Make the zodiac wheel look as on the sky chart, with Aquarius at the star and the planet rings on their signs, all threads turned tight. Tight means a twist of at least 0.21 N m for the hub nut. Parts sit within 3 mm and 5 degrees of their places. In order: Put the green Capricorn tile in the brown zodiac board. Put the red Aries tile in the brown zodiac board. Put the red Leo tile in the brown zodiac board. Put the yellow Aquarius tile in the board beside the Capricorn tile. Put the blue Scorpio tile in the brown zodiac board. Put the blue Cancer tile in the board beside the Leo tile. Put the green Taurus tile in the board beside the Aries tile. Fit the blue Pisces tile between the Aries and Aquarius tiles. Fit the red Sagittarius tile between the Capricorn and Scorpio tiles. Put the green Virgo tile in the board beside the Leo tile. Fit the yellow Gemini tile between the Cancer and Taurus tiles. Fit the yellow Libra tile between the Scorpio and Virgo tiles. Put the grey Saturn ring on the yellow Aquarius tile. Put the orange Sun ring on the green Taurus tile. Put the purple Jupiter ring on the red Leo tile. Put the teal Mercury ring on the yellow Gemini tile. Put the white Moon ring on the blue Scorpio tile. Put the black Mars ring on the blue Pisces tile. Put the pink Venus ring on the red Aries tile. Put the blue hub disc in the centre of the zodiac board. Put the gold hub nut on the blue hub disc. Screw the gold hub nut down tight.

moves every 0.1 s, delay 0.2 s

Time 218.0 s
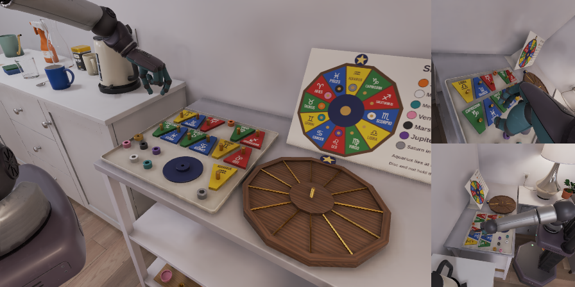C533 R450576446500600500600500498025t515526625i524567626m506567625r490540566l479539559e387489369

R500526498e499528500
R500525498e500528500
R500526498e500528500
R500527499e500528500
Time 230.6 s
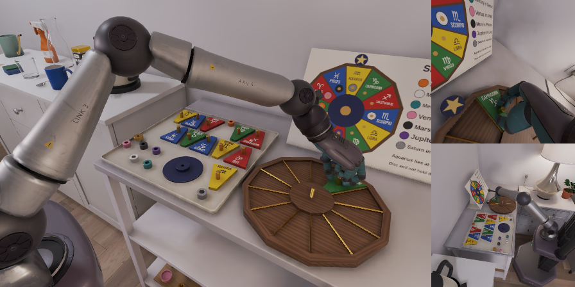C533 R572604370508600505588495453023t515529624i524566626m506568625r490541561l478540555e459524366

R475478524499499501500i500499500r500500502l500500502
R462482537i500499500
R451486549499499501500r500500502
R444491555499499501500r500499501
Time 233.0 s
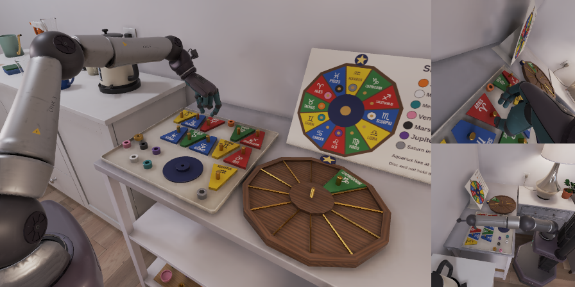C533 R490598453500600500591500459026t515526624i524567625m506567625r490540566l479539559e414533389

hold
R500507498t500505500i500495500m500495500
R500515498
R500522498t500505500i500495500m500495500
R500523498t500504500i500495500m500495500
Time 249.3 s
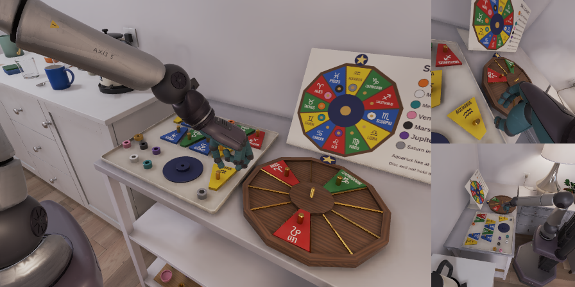C533 R504594374501600500600499497025t515527624i524567625m506567625r490540566l479539559e407496342

hold
hold
hold
hold
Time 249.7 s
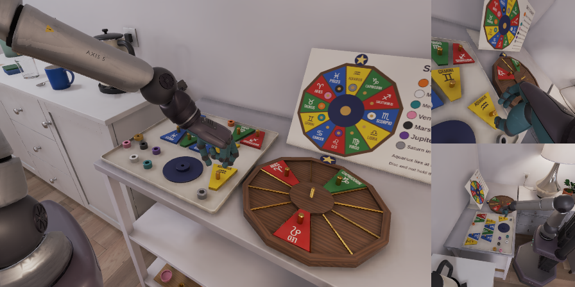C533 R498598379500600500600500497025t515527624i524567625m506567625r490540566l479539559e403498345

R500508499500500501500t500504500i500495500m500496500
R501516499
R501522498t500504500i500495500m500495500
R501523499t500504500i500495500m500495500
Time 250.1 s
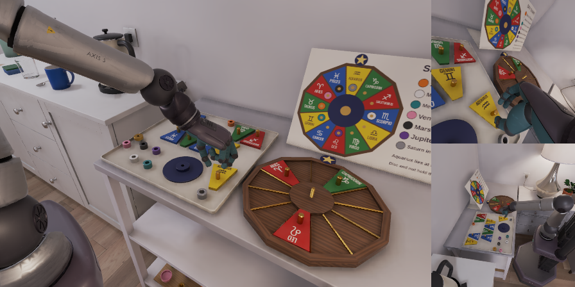C533 R497599380500600500600500497021t515529624i524565625m506565625r490540566l479539559e403498346

R500519499i500495500
R500514499t500504500i500495500m500495500
Rt500504500i500495500m500495500
Rt500504500i500495500m500495500
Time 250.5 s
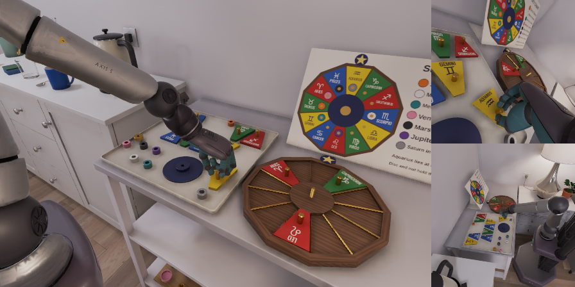C533 R498607380499600500600501497010t515533624i524558625m506559625r490540566l479539559e405501352

Rt500504500i500494500m500498500
Rt500502499i499498499m500499499
Rt500505498i499498498m500498498r500500497l500501498
Rl501500497
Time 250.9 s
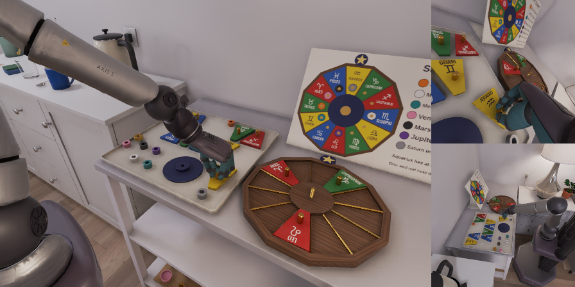C533 R498607380499600500600501497005t515535625i524554626m506556626r490540566l479539559e405501353

R500500499t500504499i500499500r500500497l501500497
Ri500499500m500498500r500500497l500501498
R500497499r500501498
R500491499l500501499
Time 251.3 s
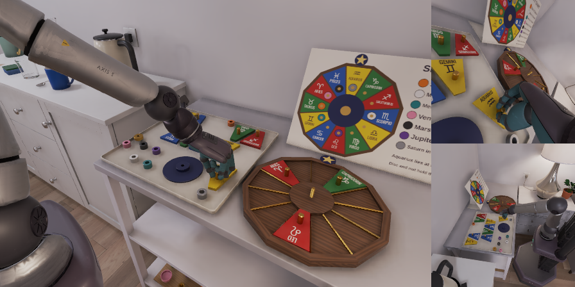C533 R498608380499600500600501497005t515536624i524555626m506556625r490540563l479539556e405501353

R503481499
R508469498501500500500
R520461498502501500500
R538459497503503499500t501503499i499498499r500501499
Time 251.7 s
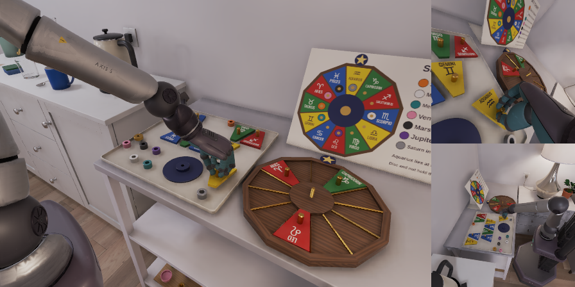C533 R498604380499600500600501497005t515536624i524555626m506556626r490541561l479540555e405500351

R554465496503504499500
R566474496504505498500t501504499m500498498
R572484496504505498500t500504499r499500499l500500499
R575491496505506498500m500498499
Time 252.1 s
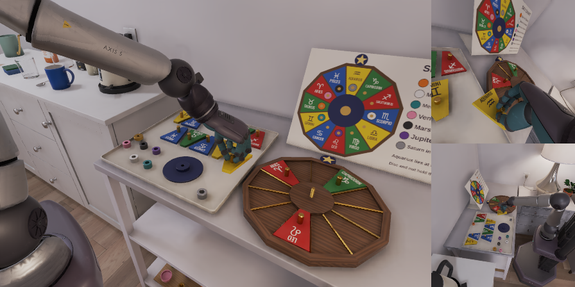C533 R513592379500600503600500494005t516536624i524555625m506556625r490542561l479540555e412498348

R576496496505506497500
R577499495505506497500r500500499
R576503495505506497500t500504499
R575508495505506497500
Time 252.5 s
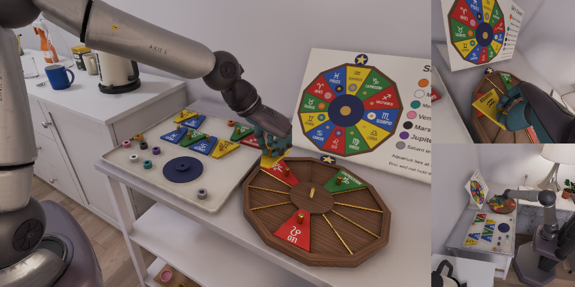C533 R534589378503600507599498488005t515536624i524555625m506556625r490541560l478540554e425501353

R567516496504505497500
R553524497503504497500
R535527498
R518524499
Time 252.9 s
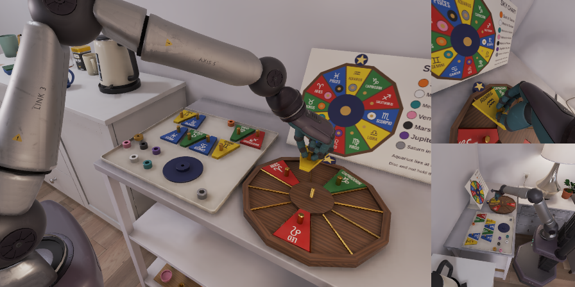C533 R557592377506599511598496482004t515536624i524555625m506556625r490541559l478540554e443509359

R508517500501501499500
R502509500
hold
R500501499
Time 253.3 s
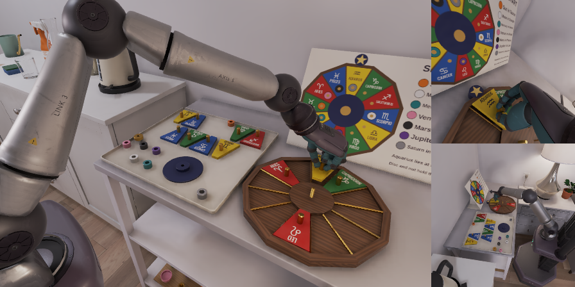C533 R564600377507599512598496480004t515536624i524555625m506556625r490541559l478540554e452515361

hold
hold
R498501500501500496500
R497502500502499493500
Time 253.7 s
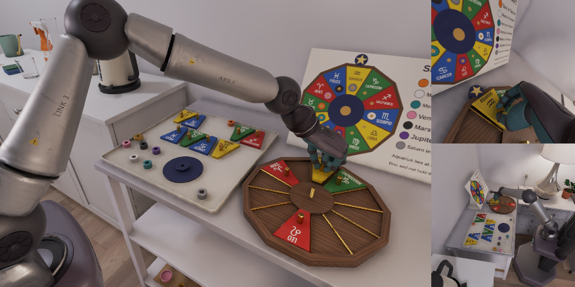C533 R564600377507599513598495480004t515536624i524555625m506556625r490541559l478540554e452516362

R497504500502499493500
R499504499
R500506500
R500506500500500499500
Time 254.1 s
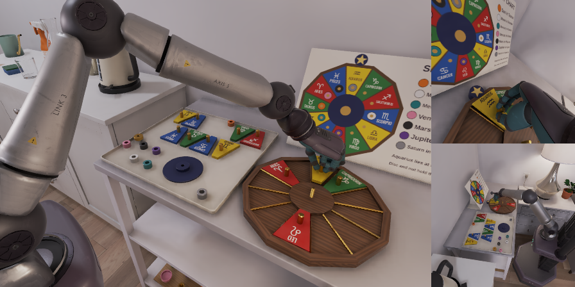C533 R564601377513598514597490480004t515536624i524555625m506556625r490541559l478540554e451515362

R499506498499500500500
R498504497498500501500
R498504498496500502500
R499503500494500503500
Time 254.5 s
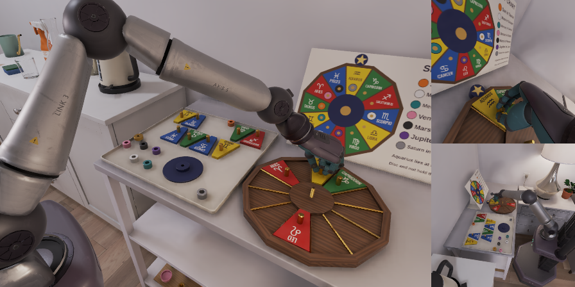C533 R564603377514598514597489480004t515536624i524555625m506556625r490541559l478540554e451516363

R500504501494500504500
R501503501494500504500m500497499
hold
hold
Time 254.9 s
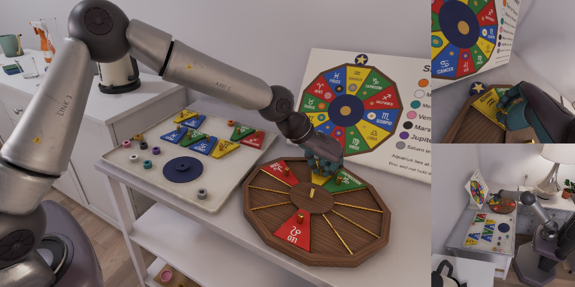C533 R564604377511599508598491481004t516537624i524556625m506556625r490541559l478540554e451518365

R499500500
hold
hold
R499500500t500501499i500498499m500498499
Rt500499500i500499500m500499500
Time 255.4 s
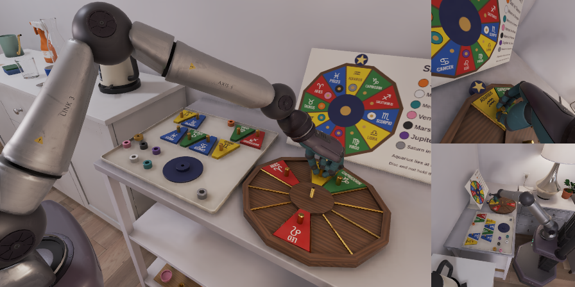C533 R564605377509599506598492481004t516537624i524556625m506556625r490541559l478540554e452519366

R499499500t500498500i500502500m500502500
R499496500t500496500i500505500m500504500
R499491500t500490501i501511500m500511500r500500502l500500501
R500485500t500492500i500511499m500511499r500499504l500500503
R498480502i499506500m500507500r500499505
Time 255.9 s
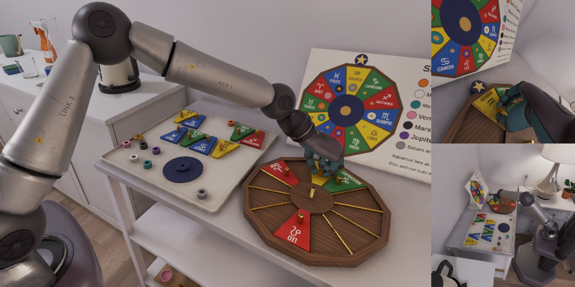C533 R564604377509599506598492481014t515532624i524561625m506562626r490541560l478540554e451519366

R494478506t500498500m500501500l500500503
R483478516500500501500r500500502
R472480527i500499500r500500502
R459485540499500501500l501500501
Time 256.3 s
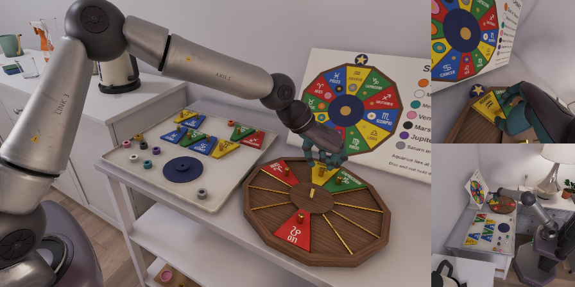C533 R563599379509599506598492481026t515527624i524568625m506568625r490540564l478540557e450517365

R451489549499500501500
R446493554499500502500
R444496556498499502500l500499501
R443498556
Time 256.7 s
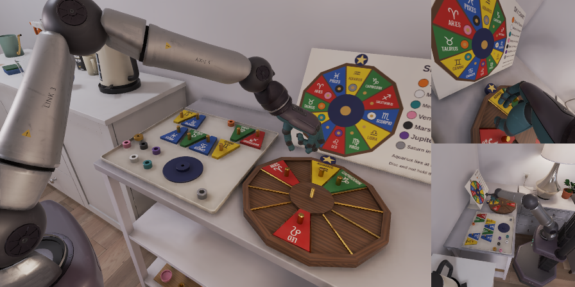C533 R550594392508600505598493481026t515527624i524567625m506567625r490540566l479540559e440515369

R443499556498499502500
R443499556
R444500556499500502500e465513516
R444500556499500502500e467515516
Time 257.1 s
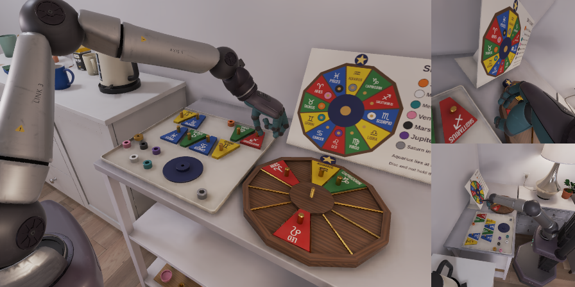C533 R533593410506600503598495482026t515527624i524567625m506567625r490540566l478539559e426517375

R444500557499499502500e470516515
R443499557499499502500
R443499556499499502500
R443499556499499503500
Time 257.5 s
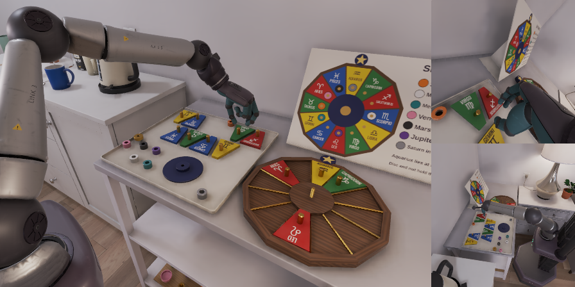C533 R515594428504600502598496483026t515527624i524567625m506567625r490540566l478539559e415521380

R444500556
R444501556499499502500
R445502555499500502500
R450505549
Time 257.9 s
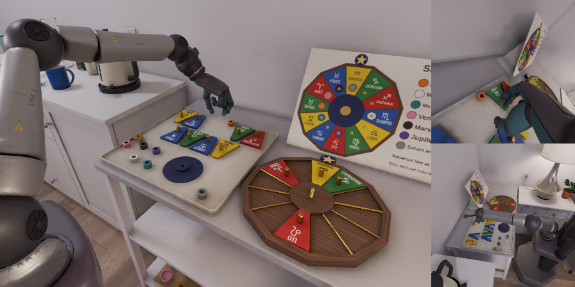C533 R497594447502600501599498484026t515527624i524567625m506567625r490540566l478539559e408526384

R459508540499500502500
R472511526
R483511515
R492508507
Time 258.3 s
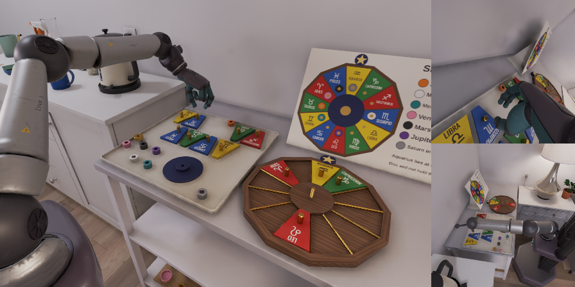C533 R482595463500600500599499483026t515527624i524567625m506567625r490540566l478539559e406534389

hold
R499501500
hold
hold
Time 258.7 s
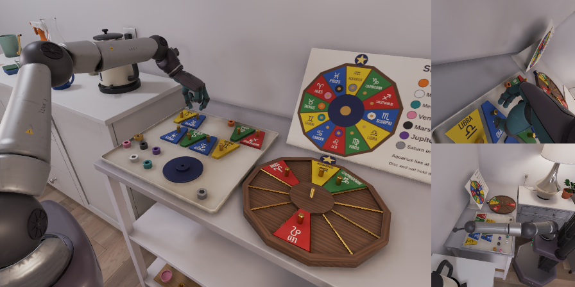C533 R478598466500600499599500484026t515527624i524567625m506567625r490540566l478539559e406537391

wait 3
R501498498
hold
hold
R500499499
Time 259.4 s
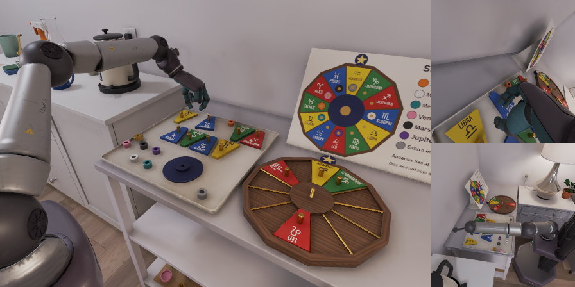C533 R479598466500600500599500484026t515527624i524567625m506567625r490540566l478539559e406537391

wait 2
R501494498
R503490497501498500500
R513486494501495500500
R522487490501492500500
R529494488500490500500
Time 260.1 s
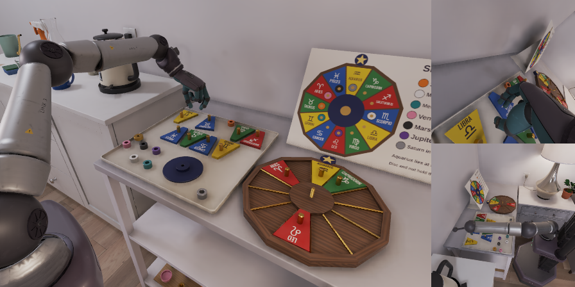C533 R479597465500600500599500485026t515527624i524567625m506567625r490540566l478539559e406536390

R530503488500490500500
R522509491500492500500
R513511494
R505508496
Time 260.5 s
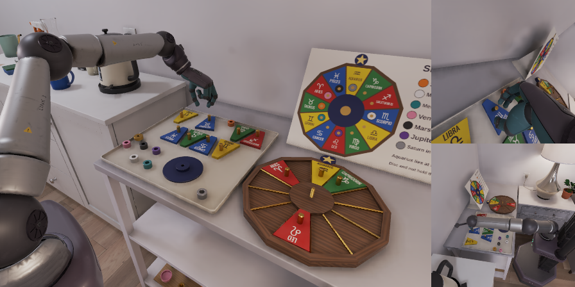C533 R487595462499600500600501494026t515527624i524567625m506567625r490540566l478539559e409533389

hold
hold
hold
R500499499
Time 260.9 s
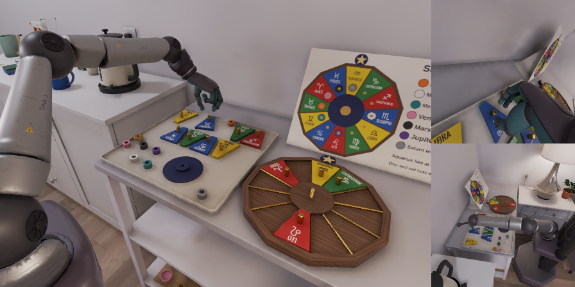C533 R490598461499600500600501498026t515527624i524567625m506567625r490540566l478539559e410532388

hold
R500503499t500505500i500495500m500495500
R500511499
R500518499t500505500i500495500m500495500e496511506
R500522499t500504500i500495500m500495500e495512507
R500521499t500504500i500495500m500495500e496511506
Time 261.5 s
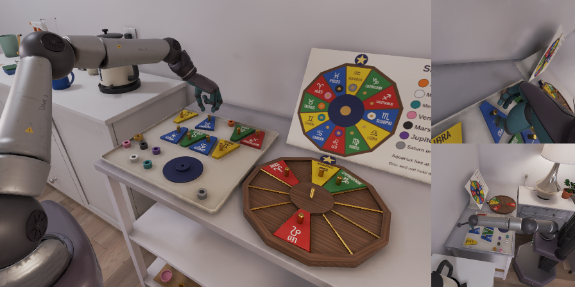C533 R490599461500600500600500498019t515530624i524563626m506564625r490540566l478539559e410533389

R501516499t499504500i500494500m500495500
R501510499t499504500i500494500m500495500
Rt500504500i500494500m500495500
R500502499t500501500i500498500m500499500
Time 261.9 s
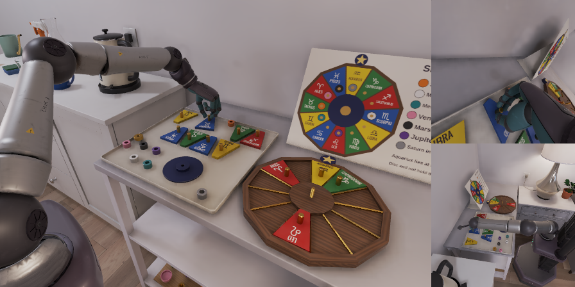C533 R490606461500600500600500498008t515535624i524558626m506558625r490540566l478539559e408536391

Rt501506498i499498499m500499499r500500499l501500499
Rt501507497i499498498m500499498r500500497l501500497
hold
Rm500498499r500500497l500500497
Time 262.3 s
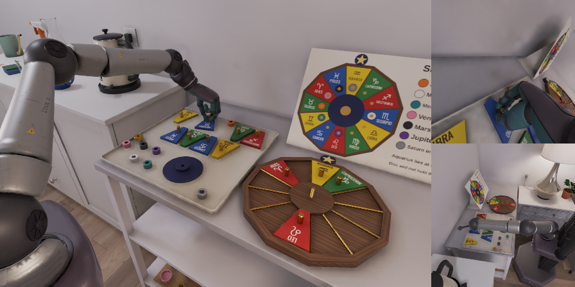C533 R490607461500600500600500498005t515535625i524555626m506556626r490540566l478539559e409536391

Rt501505499i499497499r500500497
R500498498l500501498
R500492498
R501485498r500501498l500501499
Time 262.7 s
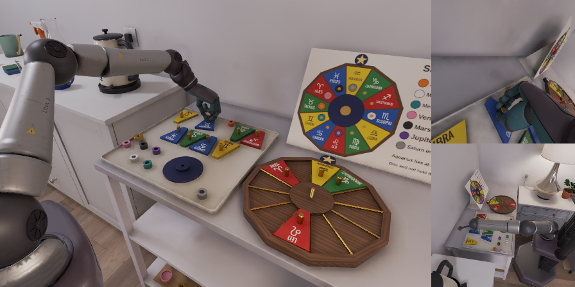C533 R490608461500600500600500498004t515536624i524555625m506556625r490540562l479539556e408536391

R504472494500498499500
R509461487500496499500
R519457472499491500500
R530459457499486501500
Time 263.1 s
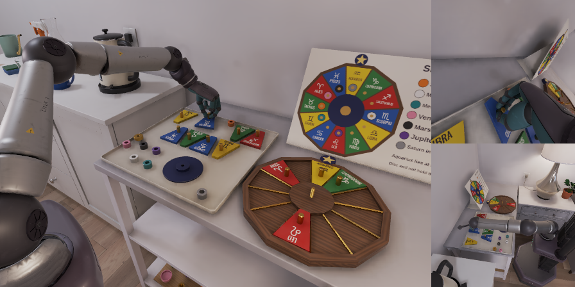C533 R490604461500600500600500498004t515536624i524555625m506556625r490541560l478540554e409535390

R540470443498482501500
R545481436498480500500
R546491432498479500500
R547496432498478500500
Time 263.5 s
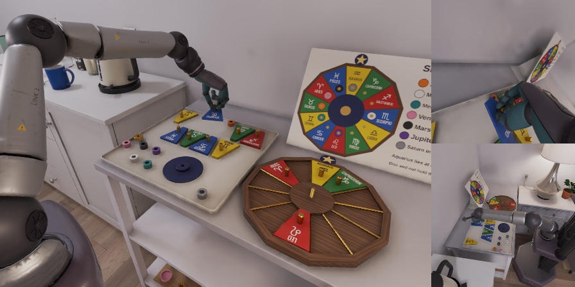C533 R498591450500600499599501511004t515536624i524555625m506556625r490541560l478540554e412522381

R547498431498477499500
R548498431497477499500
R547498431498477499500
R548498431498477499500
